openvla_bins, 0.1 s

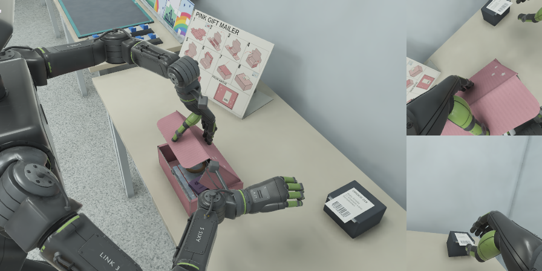R 218 143 985, 66 19 73, 72 -46 -52, 26, tips 15 26 124, 21 67 125, 4 68 125, -12 68 122, -28 70 110. L -31 11 1109, -38 80 46, -82 -6 -57, 96, tips 15 10 123, 21 -106 124, 4 -107 125, -13 -107 122, -28 -104 102. Base. Camera 1733, -1 -75 -66

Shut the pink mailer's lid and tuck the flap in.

151 129 125 108 122 113 71 128 128 128 128 128 128 128 128 128 128 128 128 128 128 128 128 128 128 128 128 128 255 128 129 128 128 128 128 128 128 128 128 128 128 128 128 128 128 128 128
